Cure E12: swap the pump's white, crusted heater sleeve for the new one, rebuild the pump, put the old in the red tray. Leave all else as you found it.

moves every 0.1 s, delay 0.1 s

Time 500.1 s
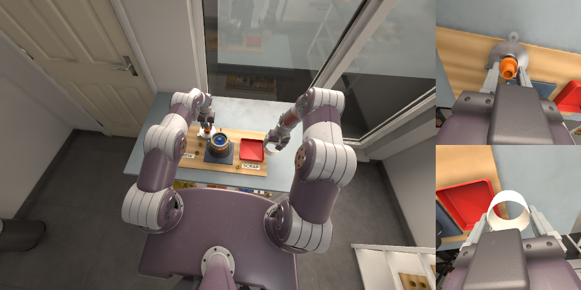C560 R575699355500600500599500488084e567581320 L483706392499600500599501488040e472603340 E507560

hold
hold
L500497499
L500484499
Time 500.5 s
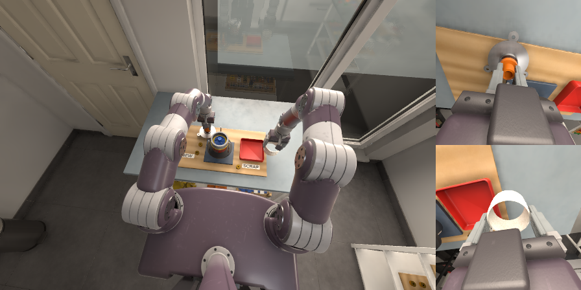C560 R575699355500600500599500488084e567581320 L483707392500600500599500488025e472604340 E507560

L499466499
L499447499
L500435498
L500430498
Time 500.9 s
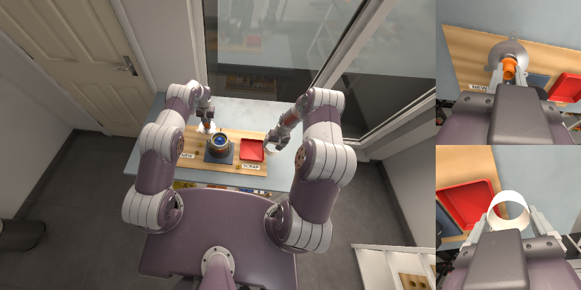C560 R575699355500600500599500488084e567581320 L483692392500600500599500488025e472593338 E507560

L500431497
L505438489
L511447477
L520462460
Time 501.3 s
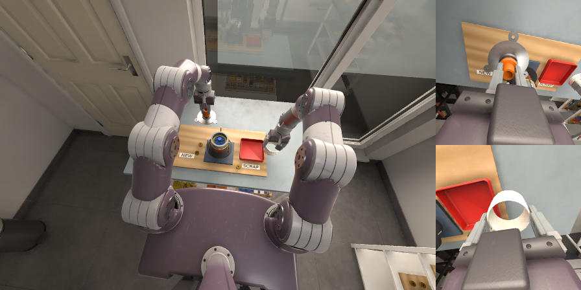C560 R576699355500600500599500488084e567581320 L484666389500600500599500487025e471574332 E507560

L526475447
L530488440
L529495441
L524500451
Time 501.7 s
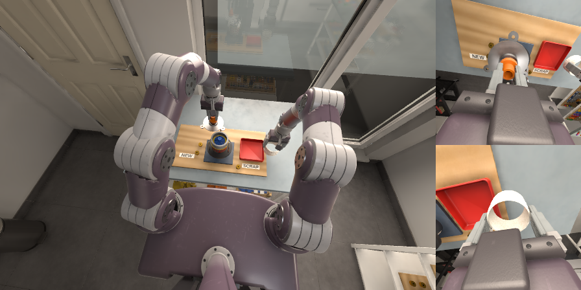C560 R575699355500600500599500488084e567581321 L495657369500600501599500488025e475558318 E507560

L517501464
L509501480
hold
hold
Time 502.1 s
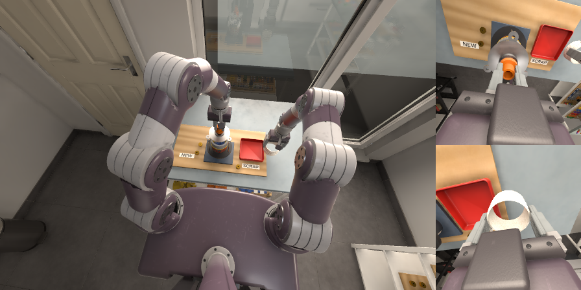C560 R575699356500600500599500488084e567581321 L501658357500600500599500488025e479553310 E507560

L499498499
hold
L499500498
L499507499
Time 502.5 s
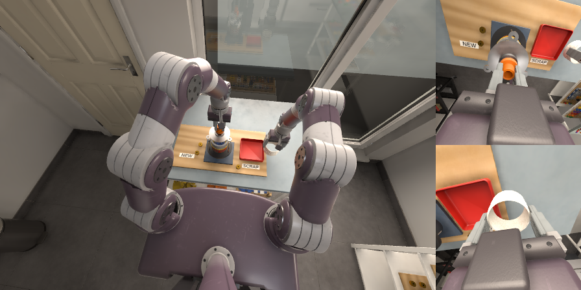C560 R575699355500600500599500488084e567581321 L501658357500600500599500488025e479553310 E507560

L499514500500499500500
L500515500
L500511499
L499506499
